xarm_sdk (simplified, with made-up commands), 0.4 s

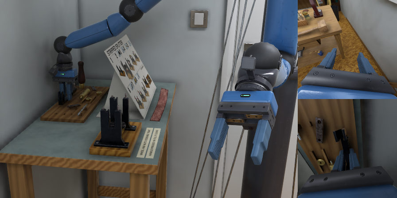R 572 -473 33, 0 0 -100, 88 -48 0, 17. L 432 532 231, 61 55 -57, 55 -81 -18, 66. Base. Camera 776 984 514, -35 -88 -32, -93 37 1
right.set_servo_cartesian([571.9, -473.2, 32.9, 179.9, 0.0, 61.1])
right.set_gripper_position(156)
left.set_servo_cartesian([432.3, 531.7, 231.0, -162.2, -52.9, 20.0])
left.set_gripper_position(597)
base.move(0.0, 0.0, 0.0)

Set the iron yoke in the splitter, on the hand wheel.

right.set_servo_cartesian([570.8, -468.2, 108.8, 179.8, 0.0, 61.1])
right.set_gripper_position(0)
left.set_servo_cartesian([431.7, 532.2, 231.0, -162.3, -53.0, 20.0])
base.move(0.1, -0.2, 0.0)
